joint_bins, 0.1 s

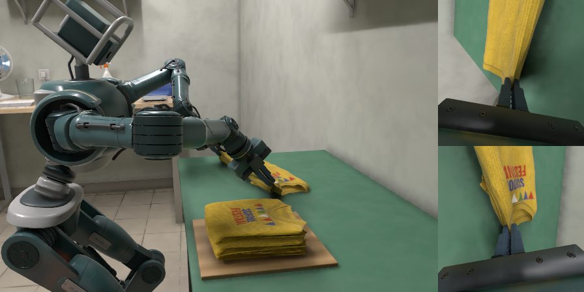R joints 99 48 -106 113 -124 54 -29, 546 -146 845, 62 21 -75, 72 24 66, 4. L joints 115 39 -122 134 54 -82 29, 436 178 843, 63 20 -75, -72 -23 -66, 4. Torso joints 252. Base. Camera 322 -1084 1200, 9 96 -26, 100 -9 -2

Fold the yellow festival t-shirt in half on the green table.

127 130 127 130 125 128 130 0 127 127 128 130 127 127 131 2 128 128 128 128
